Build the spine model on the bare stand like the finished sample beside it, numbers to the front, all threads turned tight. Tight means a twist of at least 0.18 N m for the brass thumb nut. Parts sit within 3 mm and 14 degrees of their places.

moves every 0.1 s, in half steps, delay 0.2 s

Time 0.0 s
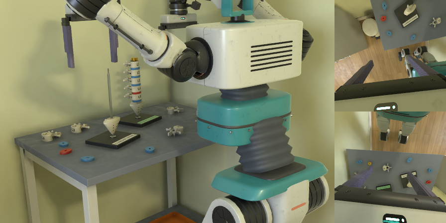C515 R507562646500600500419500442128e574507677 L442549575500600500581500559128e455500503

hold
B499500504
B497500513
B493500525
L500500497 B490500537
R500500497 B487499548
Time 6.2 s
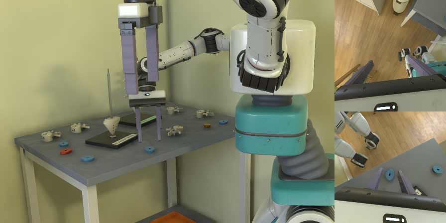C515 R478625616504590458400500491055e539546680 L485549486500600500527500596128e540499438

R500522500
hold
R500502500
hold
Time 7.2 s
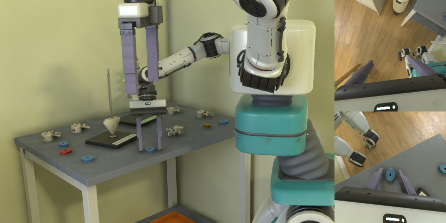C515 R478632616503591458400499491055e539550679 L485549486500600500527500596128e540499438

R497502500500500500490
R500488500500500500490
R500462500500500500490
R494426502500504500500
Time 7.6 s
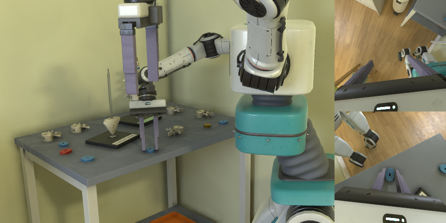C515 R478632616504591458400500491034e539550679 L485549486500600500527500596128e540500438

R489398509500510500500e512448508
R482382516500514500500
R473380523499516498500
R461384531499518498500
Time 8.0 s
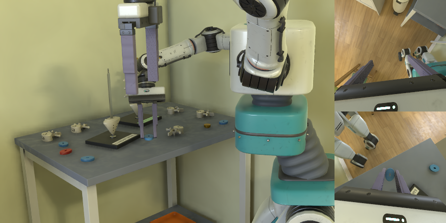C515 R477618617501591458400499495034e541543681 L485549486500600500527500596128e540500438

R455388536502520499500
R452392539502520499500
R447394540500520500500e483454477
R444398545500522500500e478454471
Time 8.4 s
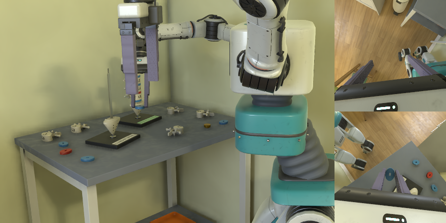C515 R469591624496591458400500509034e541533680 L485549486500600500527500596128e540500438

R440402549501524502500e472456464
R434410552501526502500
R431418554501528502500
R435444553501528502500
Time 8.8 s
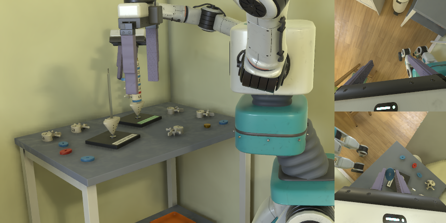C515 R457568634490591459403501526034e536523673 L485549486500600500527500596128e540500438

R443482547501528502500
R458512534501522502500
R479528518501514502500
R492526507
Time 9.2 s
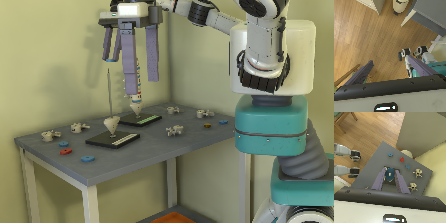C515 R443556645481590462411501545034e526518661 L485549486500600500527500596128e540500438

R498512501500502500500
R500504500
hold
hold
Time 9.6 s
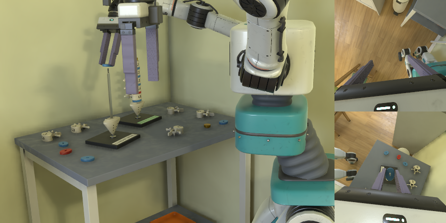C515 R440560647478590463414500551034e526520662 L485549486500600500527500596128e540500438

R500502500
R500506500
R500508500
R500510500
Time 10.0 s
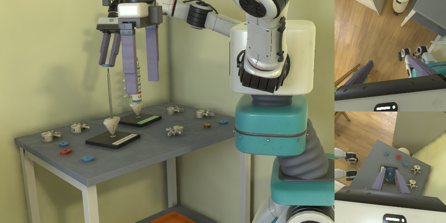C515 R440561647478591463414500551034e526520662 L485549486500600500527500596128e540500438

R500510500
R500510500
R500512500
R500512500
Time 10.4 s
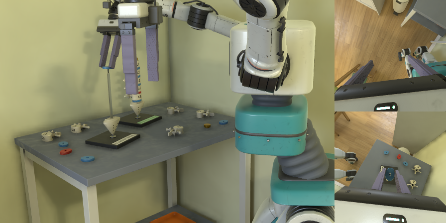C515 R440563647478591464414500551034e527521663 L485549486500600500527500596128e540500438

R500510500
R500510500
R500510500
R500512500
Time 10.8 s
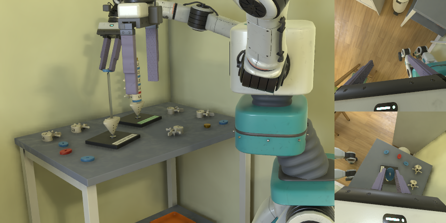C515 R440565647478591463414500551034e527522664 L485549486500600500527500596128e540500438

R500512500
R502512499
R502508499
R502504499
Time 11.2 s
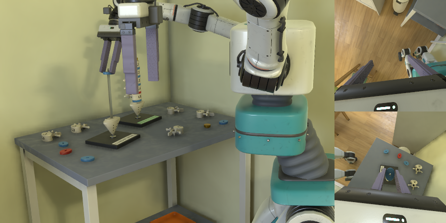C515 R440568647478591464414500551034e527523665 L485549486500600500527500596128e540500438

hold
hold
hold
R502516499
R500536500
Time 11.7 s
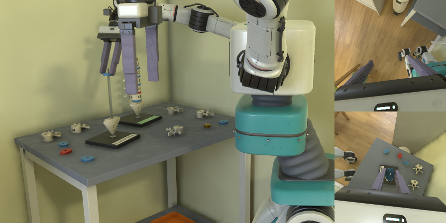C515 R440568647478591464414500551034e528524666 L485549486500600500527500596128e540500438

R500560500
R500582500
R500574500
R502570499
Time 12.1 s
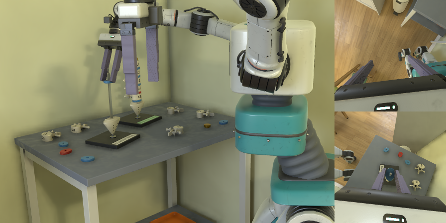C515 R440578647479591464414500551034e528527667 L484549486500600500527500596128e540500438

R500572500
R500572500e502522506
R500566500e504522505
R500558500
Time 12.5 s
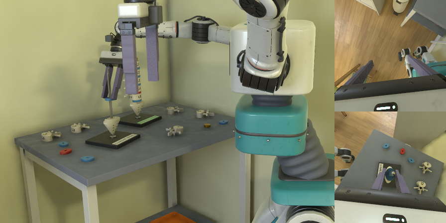C515 R440594647478591463414500551034e530534671 L485549486500600500527500596128e540500438

R500550500
R500540500
R500528500
R500518500500500500517
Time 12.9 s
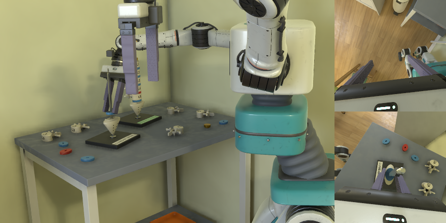C515 R440606647478590463414500551034e530540671 L485549486500600500527500596128e540499438

R500508500
hold
hold
R500500500
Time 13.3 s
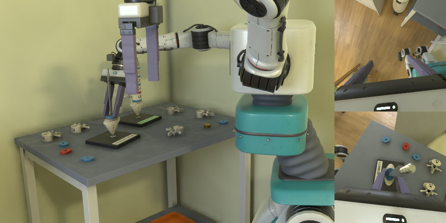C515 R440609647478591463414500551042e529541671 L485549486500600500527500596128e540499438

hold
hold
hold
R500476500
R500446500
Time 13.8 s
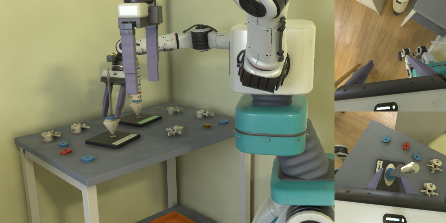C515 R440609647478591463414500551051e529542671 L485549486500600500527500596128e540499438

R500416500
R500396500
R500384500
R500380500
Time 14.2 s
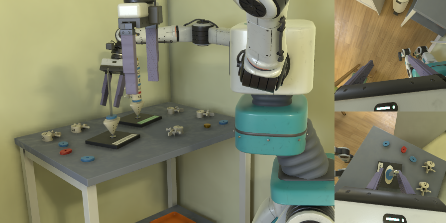C515 R440595647478590463414500551051e530537671 L485549486500600500527500596128e540499438

R500380500
R500384500502500499500
R499392498506500498500
R499410498509500495500
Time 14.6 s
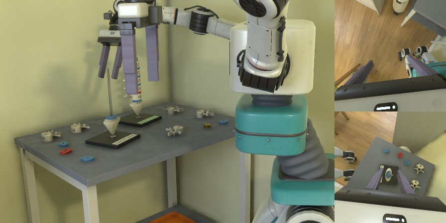C515 R440569647478591463414500551051e528526667 L485549486500600500527500596128e539499438

R502458499510500494500
R500502500509500495500
R498514504505500496500
hold
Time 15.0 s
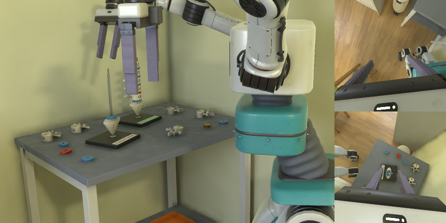C515 R440554647482593469414500551051e522516654 L485549485500600500527500596128e540499438

hold
hold
hold
R500494500e505488506 L500492500e500492500
R502478499e505474506 L500478500e500478500
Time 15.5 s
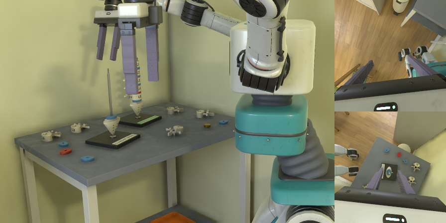C515 R440555647483594470414500551051e521517652 L485549486500600500527500596128e540499438

R500462500e501462502 L500462500e500464500
R500452500e498454494 L500452500e500454503
R500444500e495452485 L500446500e501450504
R500450500e496456493 L500452500e501456502
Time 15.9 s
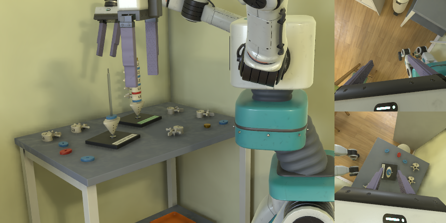C515 R440551647483594470414500551051e521512653 L485544486500600500527500596128e539495438

R500458500e500458500 L500458500e500458500
R498460501e501458502 L500458500e500458500
R498458501e500456500 L500456500e500458500
R499460498e503458503 L500460500e500458500
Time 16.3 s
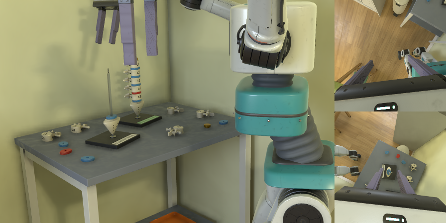C515 R440540647483594470414500551051e521501651 L485533486500600500527500596128e540484438

R499468498e506462513 L500470500e500462497
R500484500e506476513 L500484500e500478497
Re503492503
hold
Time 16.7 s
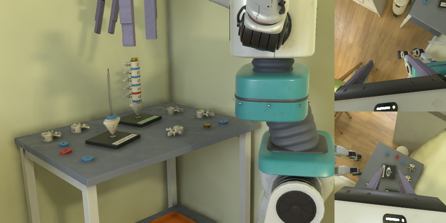C515 R440531647483594470414500551051e521492652 L485524486500600500527500596128e540475438

hold
hold
hold
B505500504
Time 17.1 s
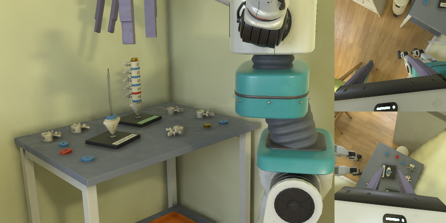C515 R440531647483594470414500551051e521491653 L485524486500600500527500596128e540474438

B516500514
B530501528
R493504498 L494502499 B543502540
B552502548
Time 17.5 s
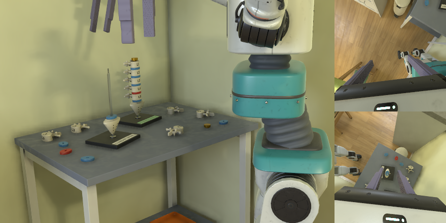C515 R434530644483594470412500548051e517491652 L483523484500600500524500597128e539474438

L498502497 B557502552
B556503552
B550503547
B541502538
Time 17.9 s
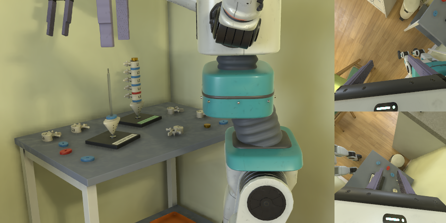C515 R398530626488594468406500535051e482491647 L471524475500600500509500600128e535475438

R503496501501500502500 B528501527
B513500513
R504496505 L503498503
hold
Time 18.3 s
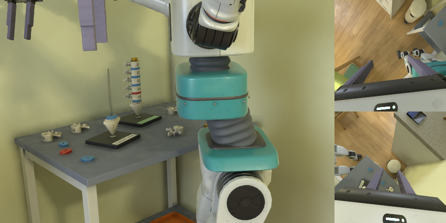C515 R375531609492594467403500524051e453491638 L464524467500600500498500600128e531475437

L501498502
hold
hold
hold
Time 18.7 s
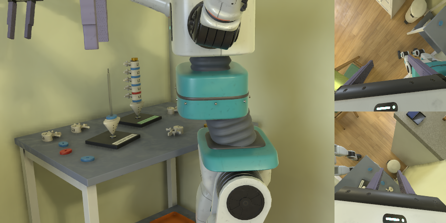C515 R376530610491594467403500525051e453491638 L465524467500600500499500600128e531474437

hold
E488500
E462500
E431500
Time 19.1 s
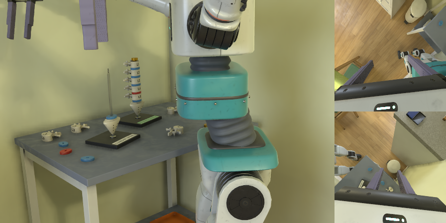C515 R376530610491594467403500525051e453491638 L464524467500600500499500600128e531474437

E410500
E409500
E429500
hold
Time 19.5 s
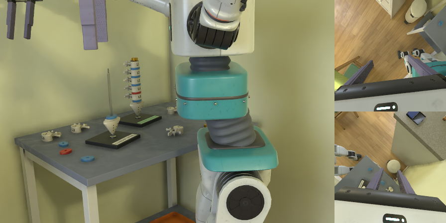C515 R376530610492594467403500525051e453491638 L464524467500600500499500600128e531474437

hold
hold
hold
hold
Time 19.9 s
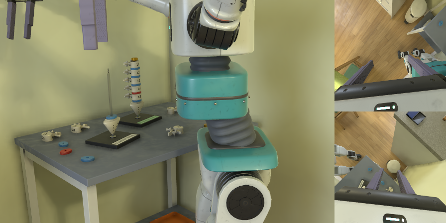C515 R376530610492594467403500525051e453491638 L464524467500600500499500600128e531474437

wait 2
R499516514500508500500
R498538532497516500500
R498568549496518502500
R498592559496518502500
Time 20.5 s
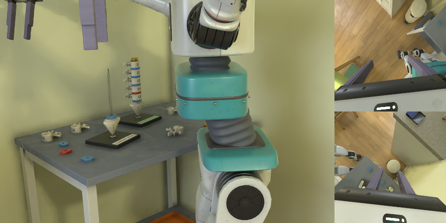C515 R376532611491594467404500527051e453491641 L464524467500600500499500600128e531474437

R498604559497518500500
R498606559497518500500
R498606559496516502500
R496606560496516502522
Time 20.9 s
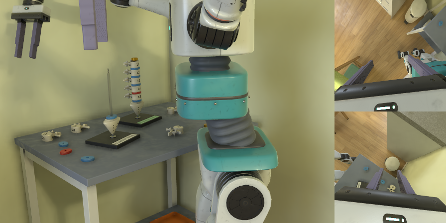C515 R376550623485593467408500540051e458499659 L464524467500600500499500600128e531474437

R498608559497516500500
R497608556499514502500
R497608556499514502500e514542518
R497608556499516502500
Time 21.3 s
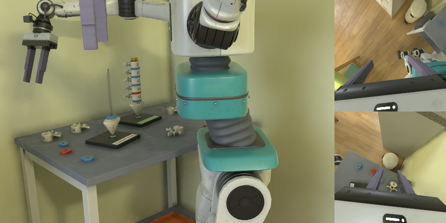C515 R375574636480592467414500551059e463511669 L464524467500600500499500600128e531474437

R497608556499516502500
R497606553498516503500
R498600549498516503500
R498590542499516502500
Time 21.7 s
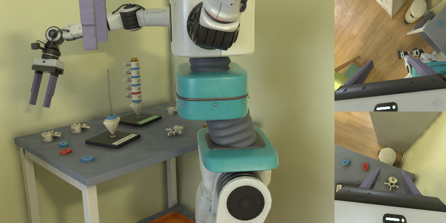C515 R374599648476592468421500561073e464522671 L464524467500600500499500600128e531474437

R496568528500512503500
R498546516502510501500
R499522507
hold
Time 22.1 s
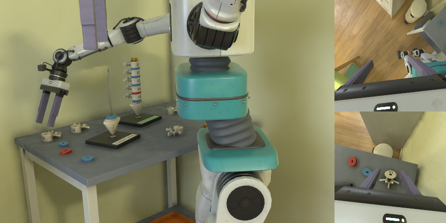C515 R374619657471591469428500569073e464533670 L464524467500600500499500600128e531474437

hold
hold
hold
R498516499497500500500
R497532498
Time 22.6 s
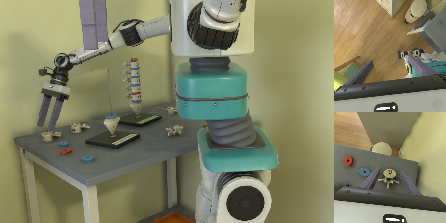C515 R374621658470591471430500571073e464534669 L464524467500600500499500600128e531474437

R500542497
R498540499
R500532500
R500522500
